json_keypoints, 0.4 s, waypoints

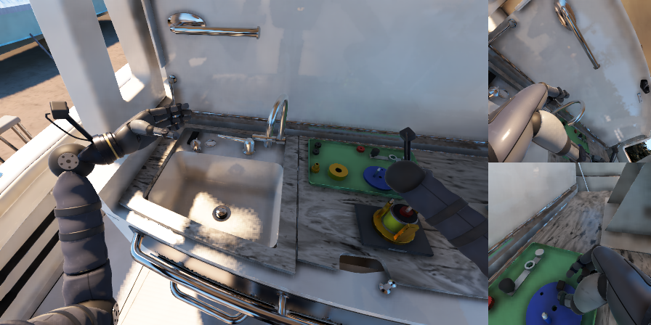R 615 -401 41, 64 0 -77, 0 -100 0, 15, tips 15 26 124, 15 68 126, 7 43 74, -10 40 66, -21 39 60. L 519 203 256, 14 -99 7, -99 -13 7, 96, tips 15 12 123, 21 -106 124, 4 -106 125, -13 -107 122, -28 -104 102. Base. Camera 130 10 542, 69 9 -72, 12 -99 0
{"right": {"points": [537.7, -401.6, 133.2, 614.5, -383.6, 41.1, 614.6, -418.6, 41.1], "thumb": [15.1, 25.8, 124.4], "index": [15.1, 68.3, 125.6], "middle": [6.6, 43.3, 74.4], "ring": [-9.9, 40.0, 66.0], "little": [-21.2, 38.9, 59.6]}, "left": {"points": [502.5, 322.0, 247.6, 461.9, 195.7, 260.5, 576.6, 211.3, 251.8], "thumb": [15.0, 12.0, 123.1], "index": [21.1, -105.6, 124.2], "middle": [4.0, -106.2, 125.3], "ring": [-12.6, -106.9, 121.5], "little": [-28.1, -104.4, 102.2]}, "base": [0.0, 0.0, 0.000]}

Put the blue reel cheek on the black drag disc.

{"right": {"points": [551.3, -401.7, 119.2, 627.5, -383.6, 26.6, 627.9, -418.6, 26.7], "thumb": [15.3, 24.7, 124.3], "index": [14.9, 68.3, 125.6], "middle": [6.6, 43.4, 74.6], "ring": [-10.0, 40.8, 65.4], "little": [-21.0, 38.9, 59.6]}, "left": {"points": [501.3, 322.1, 247.8, 461.7, 195.4, 260.6, 576.2, 211.9, 252.1]}, "base": [-0.1, 0.0, 0.000]}
